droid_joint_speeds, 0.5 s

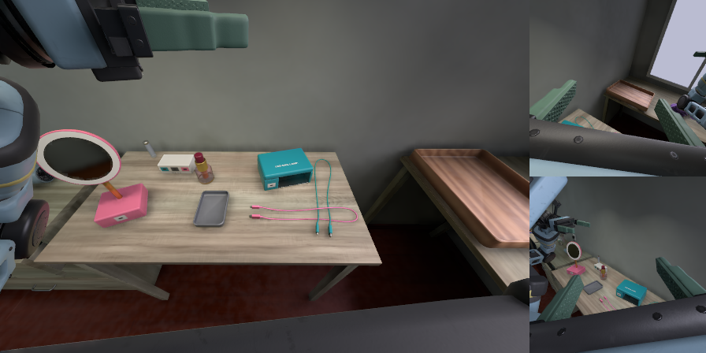R joints 57 63 67 129 -56 95 5, 223 -377 541, 75 66 -8, 65 -71 26, 102. L joints 94 29 -27 128 -104 63 19, 420 24 514, 37 -93 -8, -93 -37 -3, 110. Torso joints 427. Base. Head -5 47. Camera 182 -7 536, 68 -6 -73, -9 -100 0

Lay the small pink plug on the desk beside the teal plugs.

[-0.22, -0.08, -0.45, 0.16, -0.06, 0.00, -0.23, 0.58, -0.20, 0.37, 0.19, 0.08, 0.36, 0.20, 0.06, 0.55, 0.000, 0.000, 0.000, 0.000, 0.00, 0.00]
